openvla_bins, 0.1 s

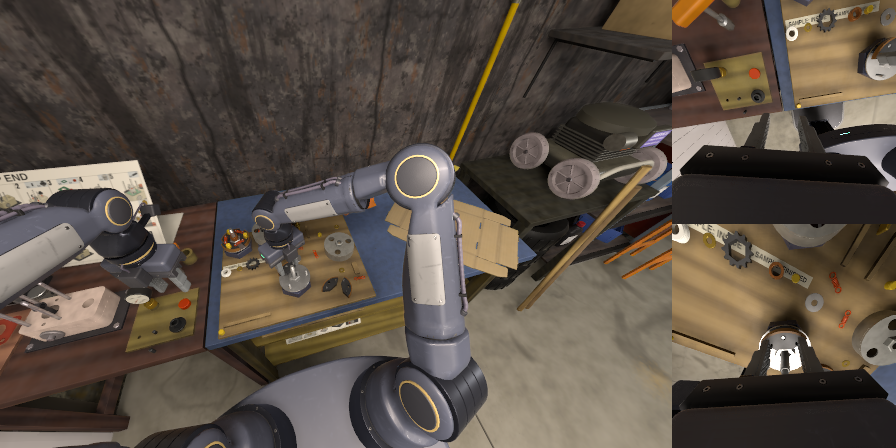R -139 121 674, 0 67 74, 70 -53 48, 39. L -352 133 502, 0 67 74, 100 -1 1, 40. Base. Camera 666, 0 -67 -74

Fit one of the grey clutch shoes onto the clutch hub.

128 130 130 128 128 128 82 128 128 128 128 128 128 93 128 128 128
